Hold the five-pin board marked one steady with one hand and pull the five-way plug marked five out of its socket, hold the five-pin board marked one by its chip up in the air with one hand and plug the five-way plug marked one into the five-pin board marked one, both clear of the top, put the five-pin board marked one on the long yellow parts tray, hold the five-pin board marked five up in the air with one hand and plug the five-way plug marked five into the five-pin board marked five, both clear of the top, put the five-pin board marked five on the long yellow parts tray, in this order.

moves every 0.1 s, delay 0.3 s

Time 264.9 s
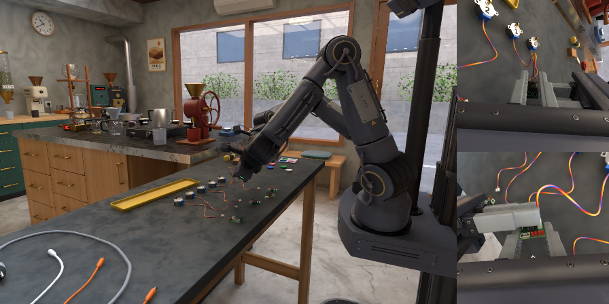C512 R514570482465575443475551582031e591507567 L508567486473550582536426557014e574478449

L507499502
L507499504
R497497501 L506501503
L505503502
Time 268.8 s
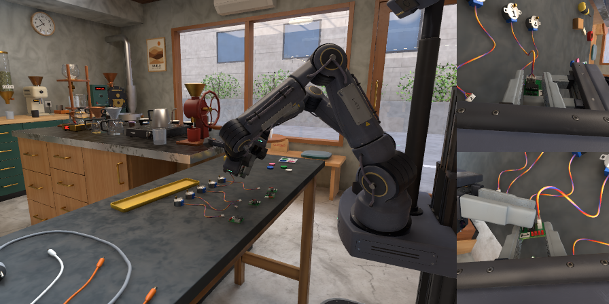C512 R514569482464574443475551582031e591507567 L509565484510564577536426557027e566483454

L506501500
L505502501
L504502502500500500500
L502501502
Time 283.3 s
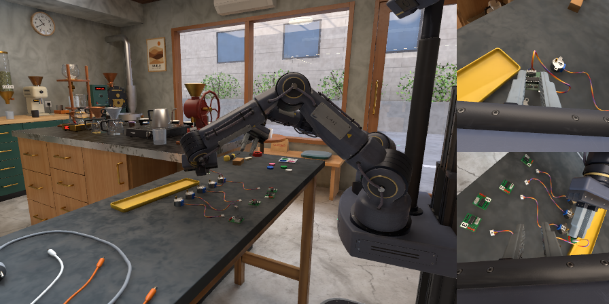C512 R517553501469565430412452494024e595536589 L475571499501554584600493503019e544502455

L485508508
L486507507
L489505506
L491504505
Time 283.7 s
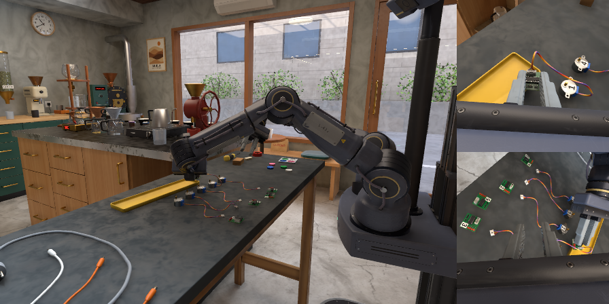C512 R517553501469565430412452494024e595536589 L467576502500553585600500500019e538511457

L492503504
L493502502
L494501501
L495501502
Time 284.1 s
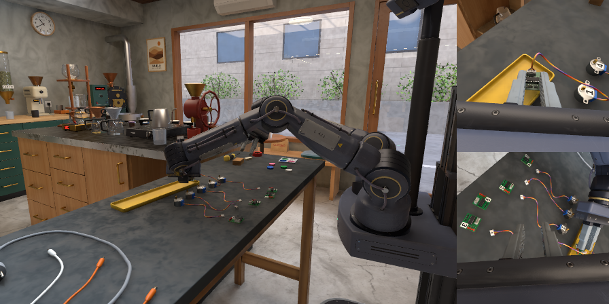C512 R517553501469565430412452494024e595536589 L462578505500553585600500500019e535517457

L496501502
L496500501
L498500501
L499500501
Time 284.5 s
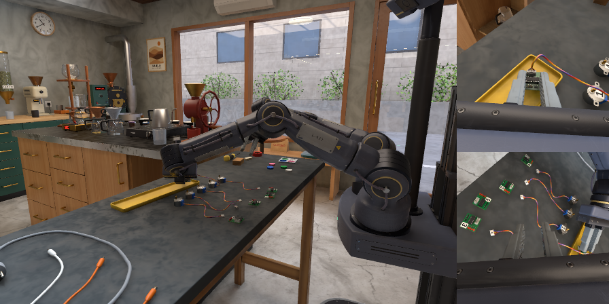C512 R517553501469565430412452494024e595536589 L459579506500553585600500501019e533520456

hold
hold
hold
L502501499
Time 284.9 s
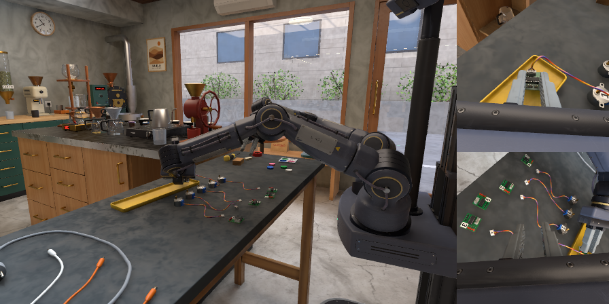C512 R517553501469565430412452494024e595536589 L458579506499553585600500501019e533521456

L502503498500499500506
L502505498
L502506499
L501506499
L501503500
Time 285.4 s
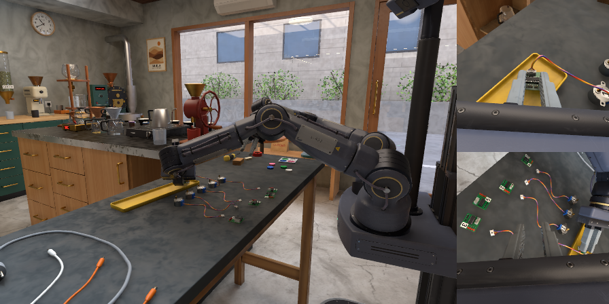C512 R517553501469565430412452494024e595536589 L459581505499553585600500502019e533521456

L501500500
hold
hold
hold
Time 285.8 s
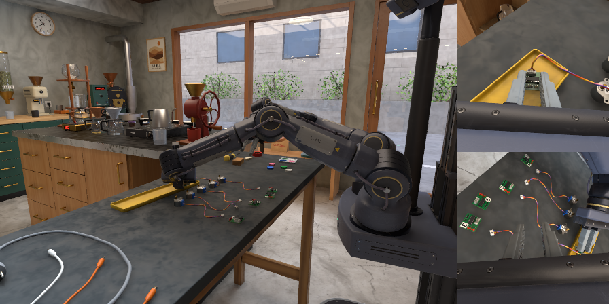C512 R517553501469565430412452494024e595536589 L459583505499553585600500502020e532522456

hold
L501499499
hold
hold
hold
L501499500500500500510
L501499500500500500507
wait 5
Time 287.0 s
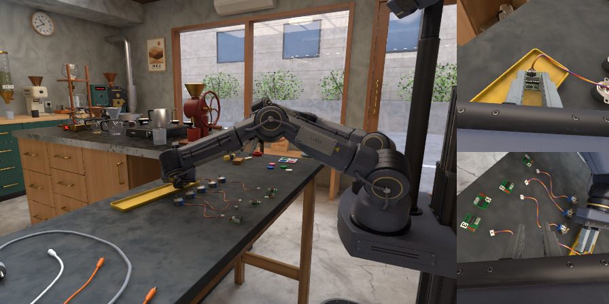C512 R517553501469565430412452494024e595536589 L459583505499553585600500502027e532522456

hold
R502498500500502500520 L501497498
R504497500500504499500 L501494495
R507495501500507497500 L501489491
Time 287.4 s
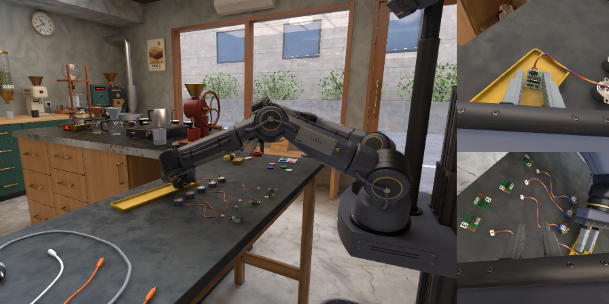C512 R517553501469565430412452494024e595536589 L459583505499553585600500502027e532522456

R510493502499510495500 L502485487499501501500
R512491502499513494500 L505483484498502502500
R514490502499514494500 L508484484498503504516e506487499
R514489501499515494500 L514489487496505507500
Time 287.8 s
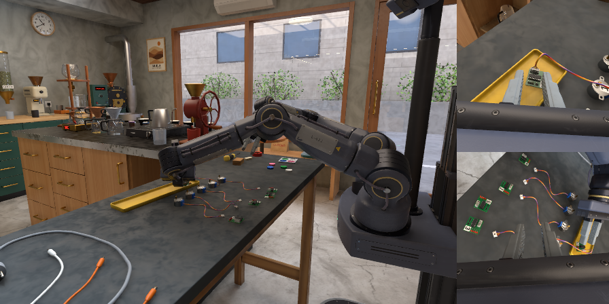C512 R519551502465566433410456504024e598531590 L459579501499553585600500501027e533520454

R514489502499515494500 L518494490494507509500
R514489502499516494500 L521497492492509511500
R515489502498516495500 L523499493491510513500
R515489502498515495500 L524500494491511513500
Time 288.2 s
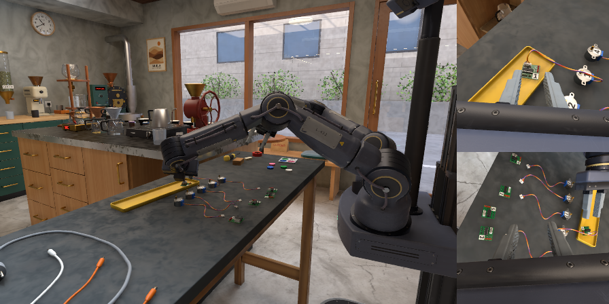C512 R525547503457568441410465524044e606520591 L464574496499558581599510494043e537511455

R514489502498516495500 L525500494491511512500
R514489501497516496500 L524500494491511512500
R515489502497516496500 L524500494491512512500e519484510
R514489502497516496500 L524500494491513511500
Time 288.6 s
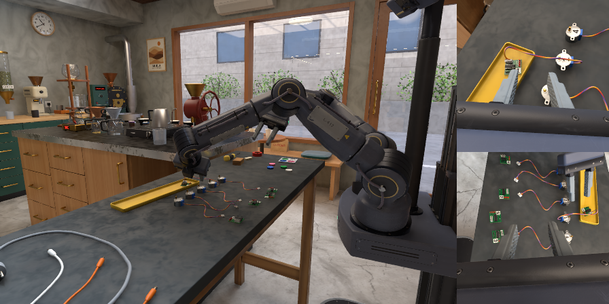C512 R531543504450571450416473547044e615507588 L474574493500568573594526476043e545502458

R513489502497516497500 L525501494491513510500
R512490501497514498500 L524500494491513510500
R511492501497511498500 L524500494491513510500
R508494501498508499500 L524500494491513509500
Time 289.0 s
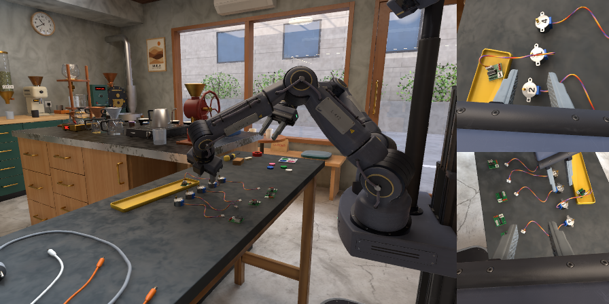C512 R536538505442571460429480567044e626496583 L484575490500577563582537455043e554494461

R506496500499505499500 L524500494491514509500
L524500494491515509500
L523500494491514508500e520491505
L523500494491514507500e520492506
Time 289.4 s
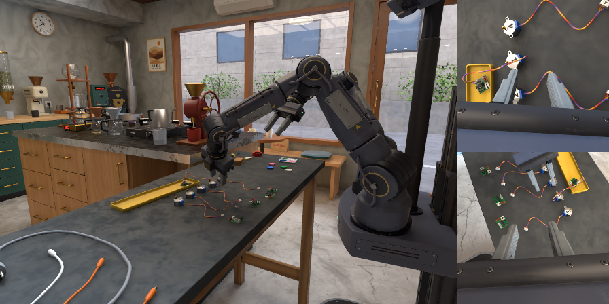C512 R540536505439572466438484577044e632490579 L494575488500585552564540435043e564487462

L524500494491515507500
L524500494491515506500
L524501494491515505500
L523500493491515505500
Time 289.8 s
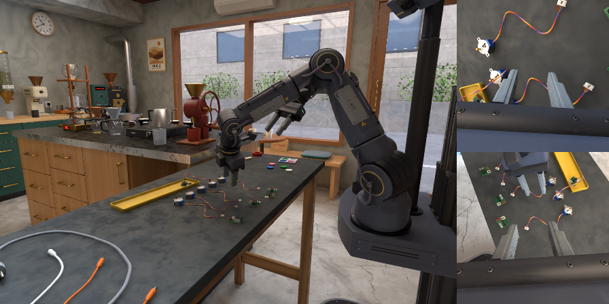C512 R540535505439572466438484577044e632490579 L504575486499591540543537418043e573483463

L524500493491516505500
L524500494491516504500
L524500494491516504500e519495503
L524500494491517504500e520495503
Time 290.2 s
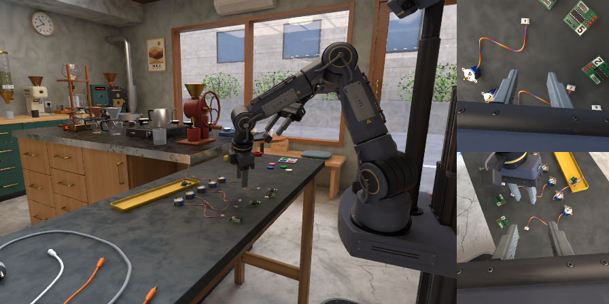C512 R540536505439572466438484577044e632490579 L515576483500596528519527406043e582479462

L524500494492516503500e518496501
L524501493492516502500e518497500
L523501493491515501500e517498500
L522502494492515501500e515498501
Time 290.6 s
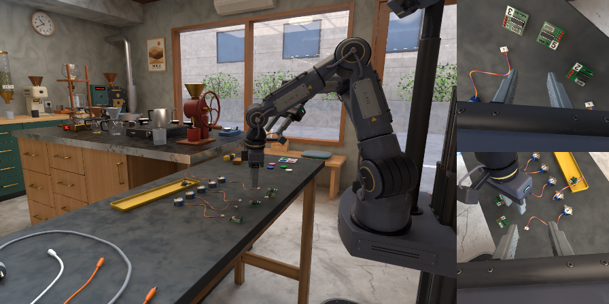C512 R540536505439572466438484577044e632490579 L525576481500599515494515401043e591476462

L518505495493513501500e511499502
L513509496495509501500e505501504
L509511498497505500500
L504510499499502500500
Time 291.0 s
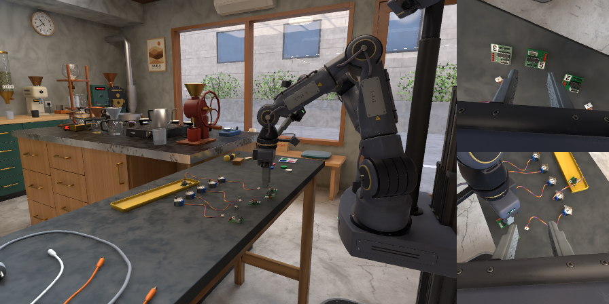C512 R540535505439572466438484577044e632490579 L534577478500600503472503404043e598475462

L501507499
L501504499
hold
hold
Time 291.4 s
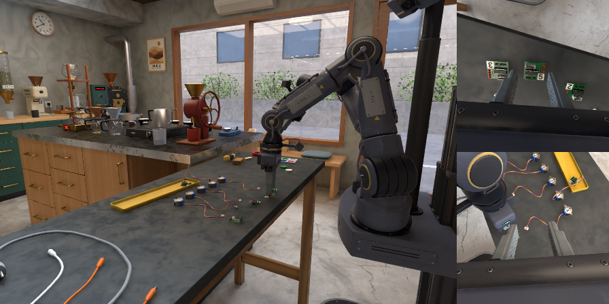C512 R540536505439572466438484577044e632490579 L536582478500600500467500406043e597476464

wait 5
L500501499
L500503498
L500505498499500500500
L500507498
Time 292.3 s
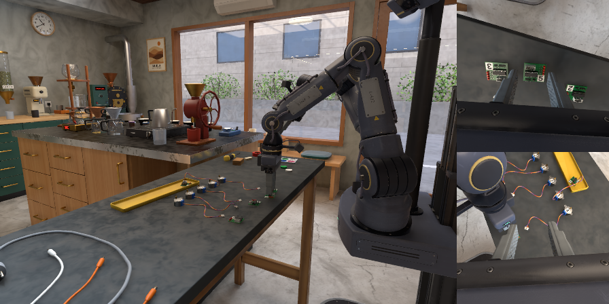C512 R540535505439572466438484577044e632490579 L536582478500600500467500406043e597476464

L500507499
L500506499
L500504499
L501502499
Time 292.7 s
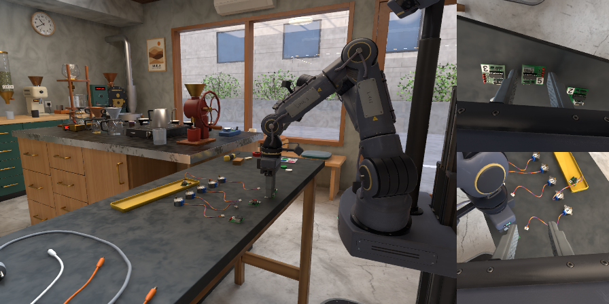C512 R540536505439572466438484577044e632490579 L536585477500600499467499406043e595477466

hold
hold
L500500500500500500488
hold
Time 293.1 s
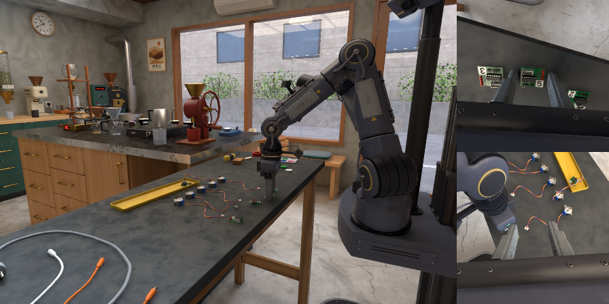C512 R540535505439572466438484577044e632490579 L536587477500600499467499406043e595477466

hold
hold
hold
hold
L500499499500500500494
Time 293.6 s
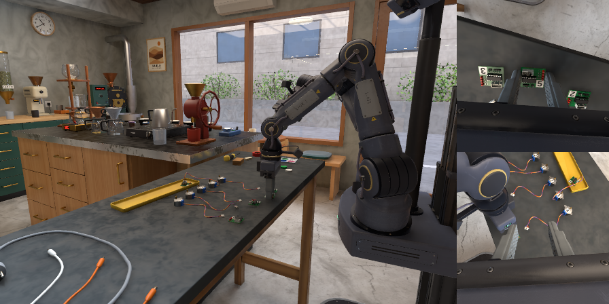C512 R540536505439572466438484577044e632490579 L536587477500600500467500406034e595477466

hold
L501500499
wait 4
L501497499
L501493499
L500489500501498500500
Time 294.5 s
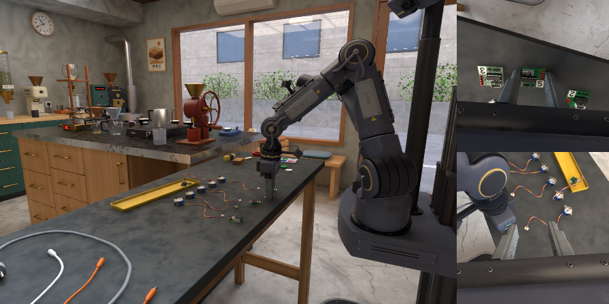C512 R540536505439572466438484577044e632490579 L536587477500600500467500406034e594477466

L500486500501496499500
L499486499502493498500
L498489498503489497500
L496492497503485496500
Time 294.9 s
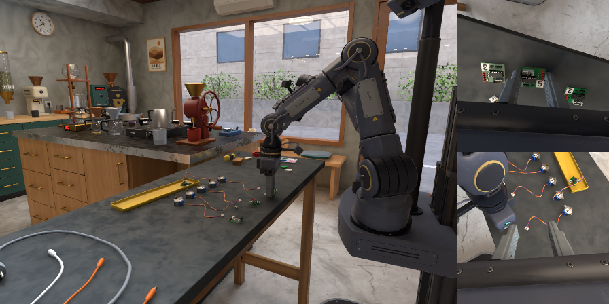C512 R540535505439572466438484577044e632490579 L536582477501600500470501405034e596476464

L495494497503483496500e494502503
L496495498504483496500e494502503
L496495498504483496500
L496495498504483495500
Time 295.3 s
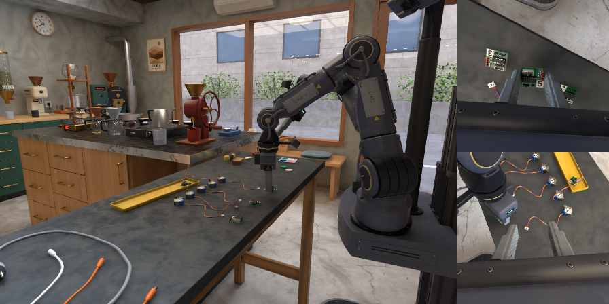C512 R540536505439572466438484577044e632490579 L534579476505600505491506401034e595476464

L496495498503483494500
L495495497503483494500
L496496497503482494500
L496496498503483494500
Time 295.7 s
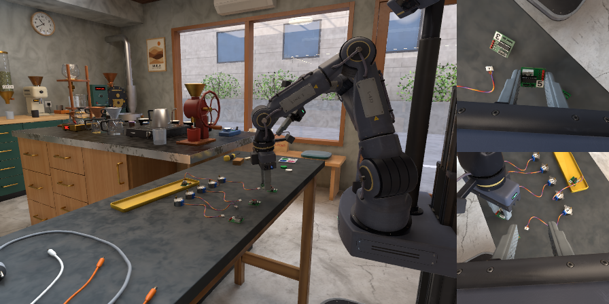C512 R540536505439572466438484577044e632490579 L532577476510599513517511402034e592476464

R501499499 L496495498502483494500
L496495498502483493500e492505505
L496495498502483493500
L495495498502483492500
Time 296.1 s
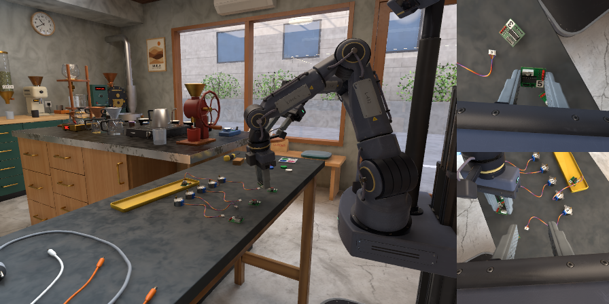C512 R540535505439572466438484577044e632490579 L530575475515597520544512411034e588477464

L496495498502484492500
L496495498502484492500
L496495498501484492500
L495495498501484492500
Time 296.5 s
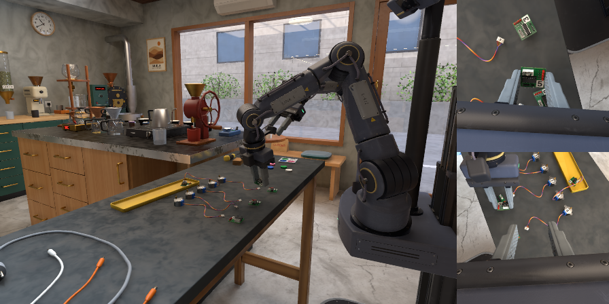C512 R540535505439572466438484577044e632491579 L527573474520594528566508426034e583479465

L496495498501484491500
L496495497500484490500
L496495497500485490500e488507505
L496495498500485491500
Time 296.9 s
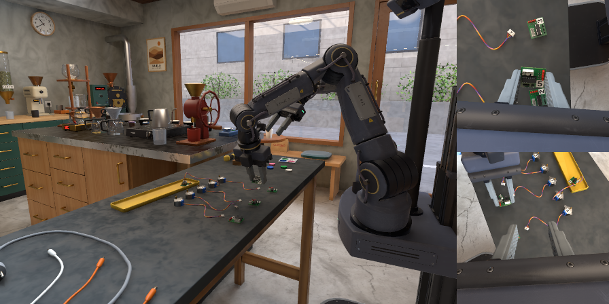C512 R540535505439572466438484577044e632491579 L525571474525590535583499444034e579481465

L496495499500485490500
L496495498500485490500
L496496498500485490500
L496495498500485489500
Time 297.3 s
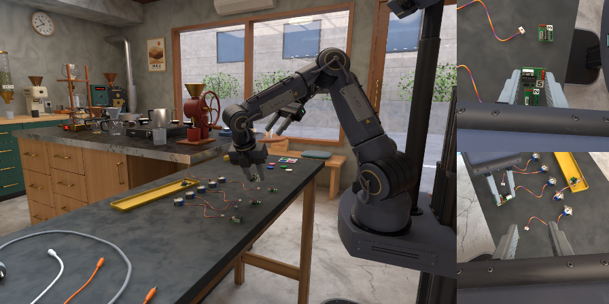C512 R540535505439572466438484577044e632490579 L523569473529586541593485465034e574484466

R500500499 L496495498499486488500
R498502495 L496495497499487488500
R496505489 L495495498499486488500e487508502
R491510481 L496495498499486489500e488508503
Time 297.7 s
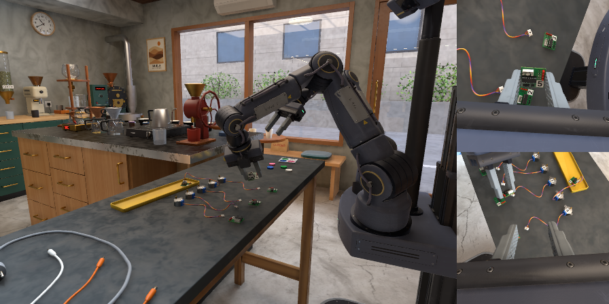C512 R540536505439572466438484577044e632491579 L521567472534581547594469487034e569486466

R487514474 L496495498498486488500e489504494
R484518468 L496496498498487487500e490500483
R482520464 L496495498498488487500e490498478
R481520463 L496495497498488488500e491497478
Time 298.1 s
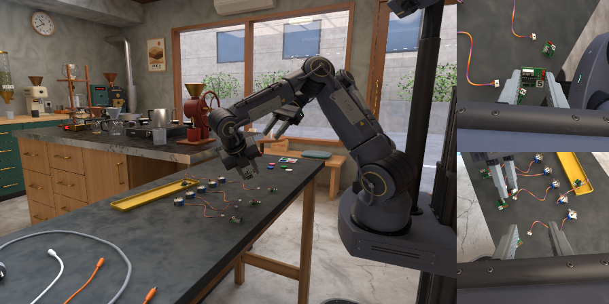C512 R536539499439572466438484577044e627490577 L519565471537577553589454505034e565489466

R481520464 L496494498498487488500e490500483
R481520469 L496495498498488488500e491502487
R483519475 L497496499498490489500e492502488
R485517483 L498497499499493492500e494501489
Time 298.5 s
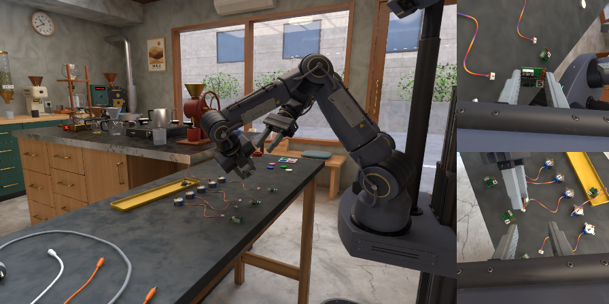C512 R527549481440572466438484576044e606492565 L516563470541570559573436525034e560488457

R488514490 L500497500499496496500
R492510495 L501498500
R496506497
hold
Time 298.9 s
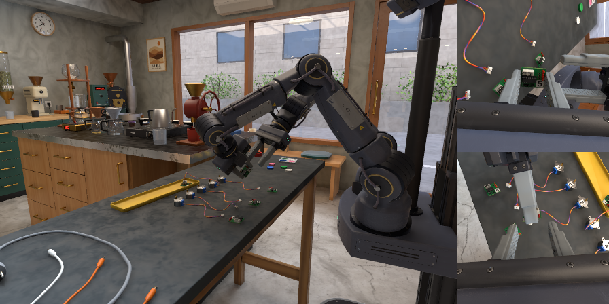C512 R520557473440572466438484577044e596496558 L515562470543566562561429534034e558488452

hold
hold
R501499500
hold
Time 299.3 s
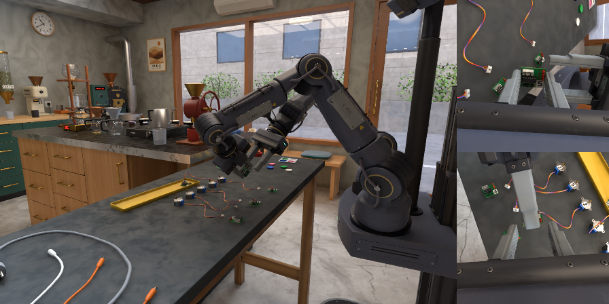C512 R518559472439572466438484577044e594497557 L515562470543566562561429534034e558488452

L501500501
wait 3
R499502499
R496505498500500501500
R493509496
R491512495500499502500
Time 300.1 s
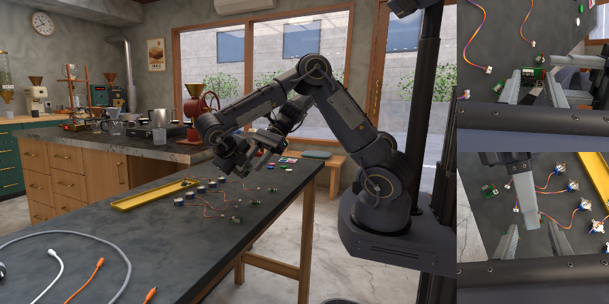C512 R518559472439572466438484577044e594497556 L515562470543566562561429534034e558488452

R491511496
R494508497
R496505498
R498503498
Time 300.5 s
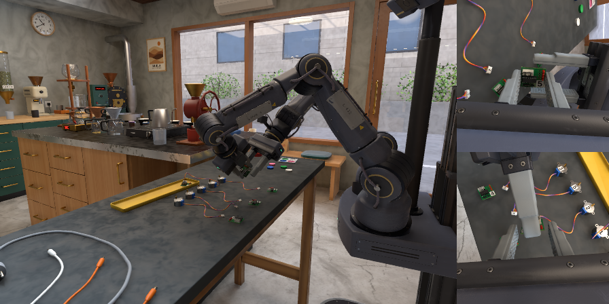C512 R514564470438571465437483576044e590500554 L515562470543566562561429534034e558488452

R500501499
hold
hold
R501499501500500501480
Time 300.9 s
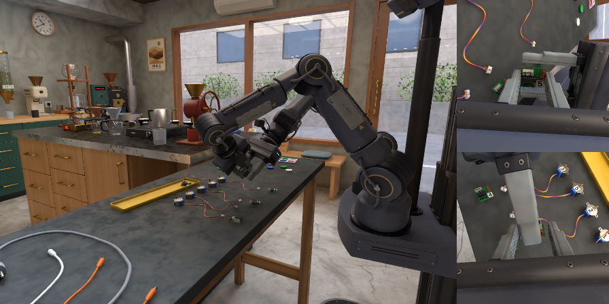C512 R512566469438571465437482576044e588501553 L515562470543566562561429534034e558488452

hold
hold
hold
hold
hold
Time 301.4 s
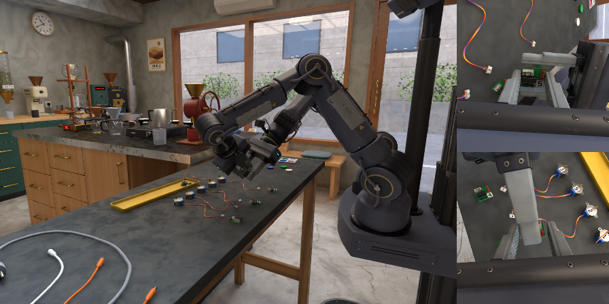C512 R512566469438570465437482576032e588501553 L515562470543566562561429534034e558488452

hold
R501499500500500500490
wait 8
R501499501
hold
hold
R501499501 L502499500500500500510
L502499500500500500509
hold
hold
L501499500
hold
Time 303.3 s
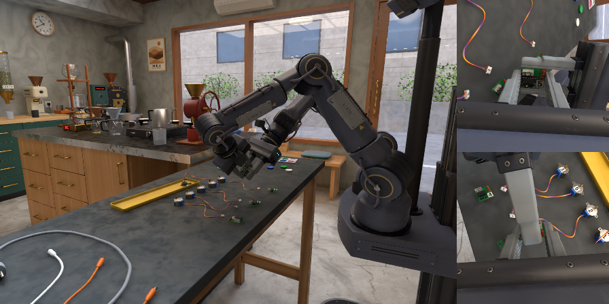C512 R512566469438570465437482576031e588501553 L515562470543566562561428534040e558488452

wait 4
R502500501 L500498499
R502500502 L499495497e498500495
R502501503 L497492493e498498488
R503502504500499500500 L494489490e497498483
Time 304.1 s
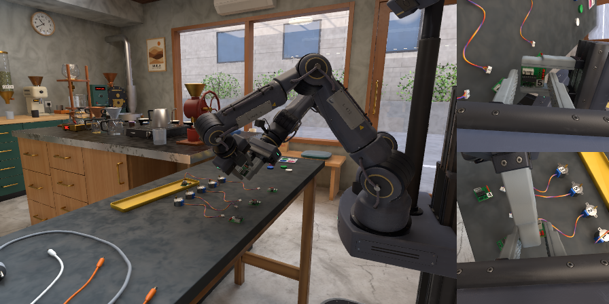C512 R512566469438570465437482576031e588501553 L515562470543566562561428534043e558488452

R501501509499497500500 L492487488500499501500
R498500512499496500500 L492486488500498502500
R498500509500497500500 L496491493e499502504
Le497506516
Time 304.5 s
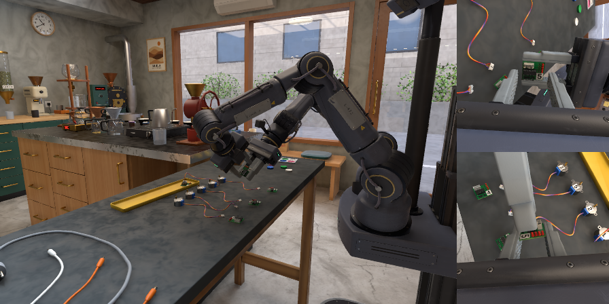C512 R513567471438570465437482575031e589502556 L512559466543566562561429534043e557487446

Le496508521
Le496509521
R500499503500499500500 L501499500500500502481e498507517
R496497512500494500500 L499498497499497505500e506497503
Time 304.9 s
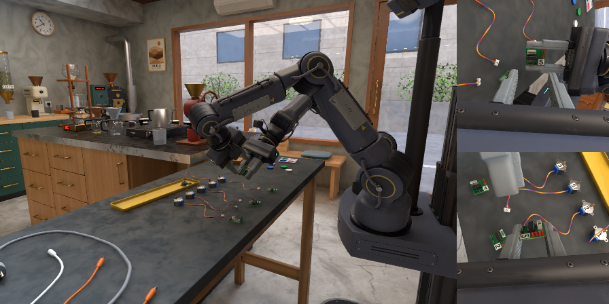C512 R512567474440570462434482573031e589503558 L510556464541567563562430535043e556489451

R491495522500490500500 L498498495498494509500e515486491
R488494527500487500500 L499500496498492513500
R486493528500486500500 L500502498498491515500
R487494526499488500500 L501503499498490515500
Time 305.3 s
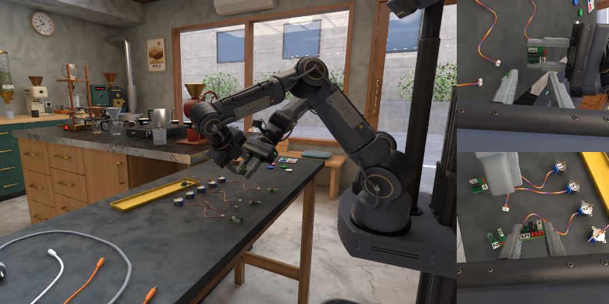C512 R510566477442570459430482569031e590507564 L510555463535569563564433538039e559487453

R490495521499490501500 L500504499499489515500
R494496514500493501500 L500504499499489514500
R497498509501495500500 L501504498500488513500
R499499504 L501504498500488513500
